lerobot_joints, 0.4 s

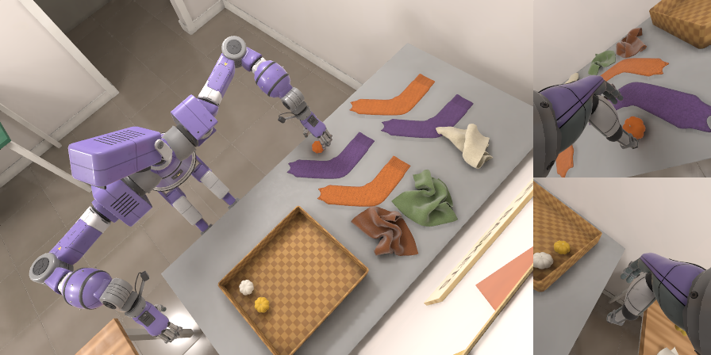R joints -30 97 70 118 75 -67 39, 491 -342 212, 0 0 -100, 100 0 0, 75, tips 16 2 124, 22 91 125, 4 92 125, -12 92 122. L joints 89 117 -82 116 87 -30 10, 345 513 99, -1 1 -100, -99 -11 1, 83, tips 15 2 125, 21 -95 125, 4 -95 125, -13 -96 122. Torso joints 384. Base. Camera 887 25 1311, -42 17 -89, 68 71 -19
{"right_j1.pos": -30.5, "right_j2.pos": 97.3, "right_j3.pos": 70.0, "right_j4.pos": 118.4, "right_j5.pos": 75.3, "right_j6.pos": -67.0, "right_j7.pos": 38.8, "right_grip.pos": 78, "right_thumb_x.pos": 15.6, "right_thumb_y.pos": 1.8, "right_thumb_z.pos": 124.1, "right_index_x.pos": 21.6, "right_index_y.pos": 91.2, "right_index_z.pos": 125.3, "right_middle_x.pos": 4.1, "right_middle_y.pos": 91.6, "right_middle_z.pos": 125.3, "right_ring_x.pos": -12.4, "right_ring_y.pos": 92.2, "right_ring_z.pos": 121.8, "left_j1.pos": 88.9, "left_j2.pos": 117.1, "left_j3.pos": -82.0, "left_j4.pos": 116.3, "left_j5.pos": 86.6, "left_j6.pos": -30.0, "left_j7.pos": 10.5, "left_grip.pos": 86, "left_thumb_x.pos": 15.4, "left_thumb_y.pos": 2.2, "left_thumb_z.pos": 124.6, "left_index_x.pos": 20.9, "left_index_y.pos": -95.4, "left_index_z.pos": 125.4, "left_middle_x.pos": 3.8, "left_middle_y.pos": -95.4, "left_middle_z.pos": 125.0, "left_ring_x.pos": -12.6, "left_ring_y.pos": -95.7, "left_ring_z.pos": 121.9, "t1.pos": 383.7, "forward.pos": 0.0, "left.pos": 0.0, "turn_left.pos": 0.0}

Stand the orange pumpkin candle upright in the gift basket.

{"right_j1.pos": -30.5, "right_j2.pos": 97.3, "right_j3.pos": 70.0, "right_j4.pos": 118.4, "right_j5.pos": 75.3, "right_j6.pos": -67.0, "right_j7.pos": 38.9, "right_grip.pos": 78, "right_thumb_x.pos": 15.6, "right_thumb_y.pos": 1.7, "right_thumb_z.pos": 124.1, "right_index_x.pos": 21.5, "right_index_y.pos": 91.3, "right_index_z.pos": 125.3, "right_middle_x.pos": 4.1, "right_middle_y.pos": 91.7, "right_middle_z.pos": 125.3, "right_ring_x.pos": -12.4, "right_ring_y.pos": 92.4, "right_ring_z.pos": 121.7, "left_j1.pos": 88.1, "left_j2.pos": 115.9, "left_j3.pos": -84.0, "left_j4.pos": 115.9, "left_j5.pos": 83.7, "left_j6.pos": -27.4, "left_j7.pos": 12.6, "left_grip.pos": 84, "left_thumb_x.pos": 15.4, "left_thumb_y.pos": 1.2, "left_thumb_z.pos": 124.5, "left_index_x.pos": 21.0, "left_index_y.pos": -93.9, "left_index_z.pos": 125.4, "left_middle_x.pos": 3.8, "left_middle_y.pos": -94.4, "left_middle_z.pos": 125.0, "left_ring_x.pos": -12.6, "left_ring_y.pos": -94.9, "left_ring_z.pos": 121.9, "t1.pos": 383.7, "forward.pos": 0.0, "left.pos": 0.3, "turn_left.pos": 0.0}
